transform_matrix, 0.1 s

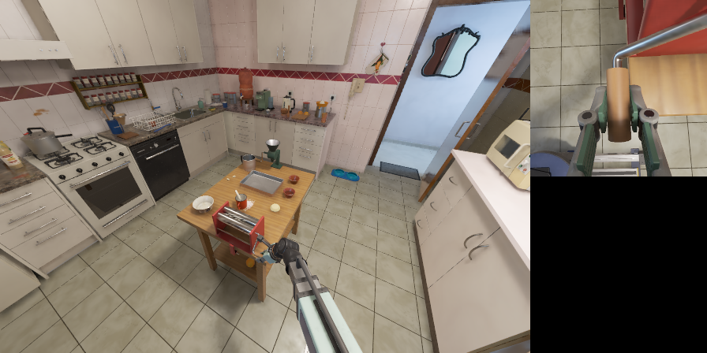R 456 471 59, 0 60 -80, 100 -1 -1, 21. Base. Camera 33 212 913, 72 39 -58, 48 -88 0
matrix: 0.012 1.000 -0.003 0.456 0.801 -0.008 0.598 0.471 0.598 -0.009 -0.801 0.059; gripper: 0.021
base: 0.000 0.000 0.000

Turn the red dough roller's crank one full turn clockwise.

matrix: 0.001 1.000 0.002 0.431 0.798 -0.002 0.602 0.471 0.602 0.001 -0.798 0.106; gripper: 0.000
